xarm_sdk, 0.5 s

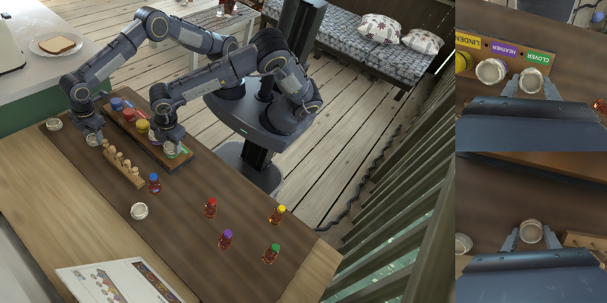R 643 -276 808, 0 0 -100, -27 96 0, 50. L 496 -26 864, -12 -2 -99, -14 99 0, 50. Base. Camera 888 457 1577, -55 -36 -75, -66 74 13
right.set_servo_cartesian([643.1, -275.8, 808.3, -179.9, -0.2, -164.5])
right.set_gripper_position(388)
left.set_servo_cartesian([495.8, -26.2, 863.6, 179.9, -6.8, -171.9])
left.set_gripper_position(387)
base.move(0.0, 0.0, 0.0)

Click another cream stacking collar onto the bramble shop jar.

right.set_servo_cartesian([643.4, -275.8, 807.6, -179.8, -0.2, -164.5])
right.set_gripper_position(290)
left.set_servo_cartesian([495.9, -26.0, 866.7, 180.0, -7.1, -172.2])
left.set_gripper_position(474)
base.move(0.1, 0.0, 0.0)
